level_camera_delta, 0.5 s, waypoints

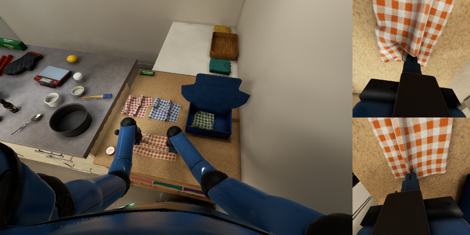R -9 908 365, 0 100 0, 21 0 98, 2. L -246 908 418, 0 100 0, -21 0 -98, 2. Base. Head 7 56. Camera 948, 0 83 56, 100 0 0

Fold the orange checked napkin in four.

R500504499500500500502 L500504498500500500501 B500500500
